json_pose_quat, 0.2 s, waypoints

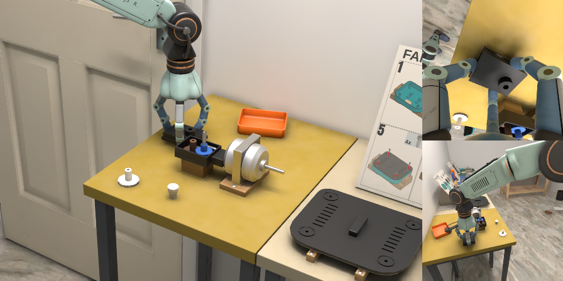R 316 551 877, 2 0 -100, 97 24 2, 61, tips 0 -36 146, 34 20 146, -35 21 146. Camera 1320 -379 1650, -60 62 -50, 70 71 3
{"arm": {"position": [0.316, 0.551, 0.877], "rotation": [0.006, 0.616, 0.788, 0.007], "gripper": 0.061, "thumb": [0.000, -0.036, 0.146], "index": [0.034, 0.020, 0.146], "middle": [-0.035, 0.021, 0.146]}}

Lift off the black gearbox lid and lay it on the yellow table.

{"arm": {"position": [0.316, 0.551, 0.867], "rotation": [0.005, 0.616, 0.788, 0.008], "gripper": 0.045, "thumb": [0.000, -0.031, 0.145], "index": [0.018, 0.017, 0.142], "middle": [-0.019, 0.016, 0.142]}}
